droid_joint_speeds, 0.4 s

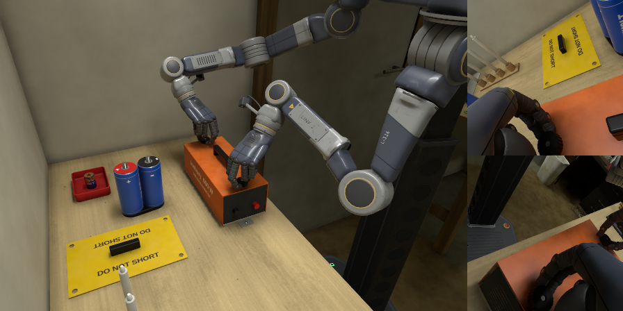R joints 29 65 -74 48 94 -102 -117, 499 -187 124, 0 0 -100, -72 70 0, 24, tips 14 28 124, 23 67 125, 6 67 125, -10 40 65, -21 39 58. L joints 12 25 -67 102 -15 -110 83, 422 58 125, 0 0 -100, -82 -58 0, 24, tips 15 -27 124, 24 -65 125, 6 -66 125, -10 -40 64, -21 -39 58. Torso joints 687. Base. Camera 566 731 611, -15 -84 -51, -99 16 3

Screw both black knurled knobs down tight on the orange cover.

[0.57, -0.28, 0.05, 0.68, -0.10, 0.63, 1.28, 0.91, 0.003, 0.005, -0.003, 0.002, -0.002, -0.001, -0.001, -0.001, -0.001, 0.000, 0.000, -0.007, 0.002, 0.001, -0.003, 1.15, -0.19, -0.72, 0.39, 0.32, 0.91, -1.41, 0.91, 0.001, -0.005, -0.004, -0.002, 0.006, -0.002, 0.002, 0.004, -0.002, 0.000, 0.000, -0.004, -0.001, -0.002, -0.008, 0.000, 0.000, 0.000, 0.000]
